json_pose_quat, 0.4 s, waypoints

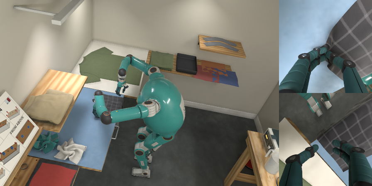R 349 -133 886, -4 -1 -100, 54 84 -3, 36, tips 0 -27 145, 12 26 146, -12 26 146. L 495 134 818, 0 0 -100, -72 -70 0, 0, tips 0 9 146, 12 -4 147, -12 -3 146. Base. Camera 124 1560 2351, 3 -77 -64, -98 -14 13
{"right": {"position": [0.349, -0.133, 0.886], "rotation": [0.019, -0.283, -0.959, 0.009], "gripper": 0.036, "thumb": [0.000, -0.027, 0.145], "index": [0.012, 0.026, 0.146], "middle": [-0.012, 0.026, 0.146]}, "left": {"position": [0.495, 0.134, 0.818], "rotation": [0.001, -0.922, 0.388, -0.002], "gripper": 0.000, "thumb": [0.000, 0.009, 0.146], "index": [0.012, -0.004, 0.147], "middle": [-0.012, -0.003, 0.146]}, "base": [0.000, 0.000, 0.000]}

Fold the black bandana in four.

{"right": {"position": [0.390, -0.137, 0.886], "rotation": [0.008, -0.144, -0.990, 0.004], "index": [0.012, 0.025, 0.146]}, "left": {"position": [0.494, 0.135, 0.814], "rotation": [-0.002, -0.921, 0.389, -0.003], "thumb": [0.000, -0.016, 0.131], "index": [0.012, 0.015, 0.136], "middle": [-0.012, 0.013, 0.137]}, "base": [0.001, 0.000, 0.000]}
